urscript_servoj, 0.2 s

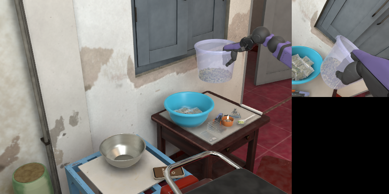R joints 11 15 98 -20 -62 11, 598 -46 277, 23 0 -97, 97 1 23, 0, tips 16 43 121, 20 58 122, 5 53 122, -13 52 119, -28 64 107. Torso joints 164. Base. Camera -358 1201 900, 70 -54 -46, -63 -78 -4
servoj([0.1977, 0.2650, 1.7159, -0.3509, -1.0893, 0.1834])
rq_move(255)
set_thumb([0.016, 0.043, 0.121])
set_index([0.020, 0.058, 0.122])
set_middle([0.005, 0.053, 0.122])
set_ring([-0.013, 0.052, 0.119])
set_little([-0.028, 0.064, 0.107])
set_torso([0.164])
set_base([0.000, 0.000, 0.0000])

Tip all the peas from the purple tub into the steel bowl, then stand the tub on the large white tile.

servoj([0.1948, 0.2591, 1.7206, -0.3374, -1.0792, 0.1707])
set_thumb([0.017, 0.069, 0.106])
set_index([0.020, 0.045, 0.118])
set_middle([0.005, 0.045, 0.118])
set_ring([-0.012, 0.049, 0.117])
set_little([-0.027, 0.064, 0.107])
set_base([0.001, 0.049, -0.0019])
